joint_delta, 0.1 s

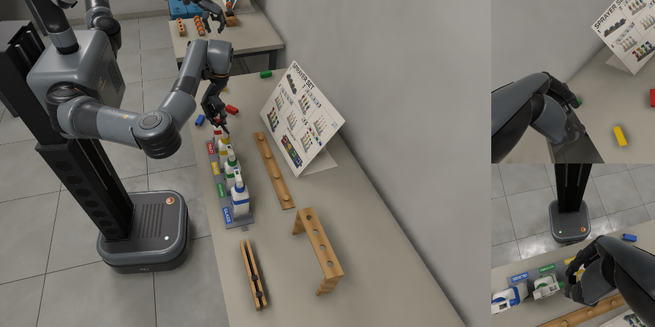R joints 85 52 -67 113 104 -104 -57, 481 -111 1044, 33 -54 -78, -66 45 -59, 4, tips 15 31 123, 25 58 124, 6 45 63, -14 43 56. L joints 73 128 -76 126 99 -46 19, 474 469 1083, -1 1 -100, -100 0 1, 28, tips 17 -24 123, 26 -69 124, 6 -69 124, -13 -40 67. Torso joints 643. Base. Camera 505 -873 1720, 5 64 -76, 100 -8 0

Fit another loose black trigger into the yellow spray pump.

R590421417435571500403496t503512496i499488496m500500500r500500500 L500500499500501501499501t500500500i500500501r500500500 B500500500
